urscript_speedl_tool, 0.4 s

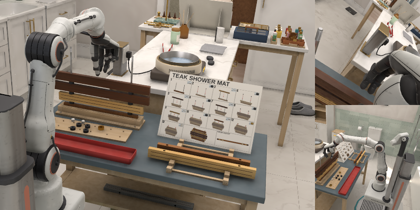R -218 603 1699, 0 100 0, 29 0 96, 32, tips 21 39 176, 34 93 178, 9 93 178, -14 57 93, -30 55 84. Base. Camera 856, 3 41 91, 100 -7 0

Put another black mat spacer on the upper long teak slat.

speedl(in_tool([-0.001, -0.003, -0.002, 0.00, 0.00, 0.00]), a=5)
rq_move(194)
set_thumb([0.000, 0.000, 0.000])
set_index([-0.002, 0.005, 0.003])
set_middle([0.000, 0.000, 0.000])
set_ring([0.000, 0.000, 0.000])
set_little([0.000, 0.000, 0.000])
set_base([0.000, 0.000, 0.000])
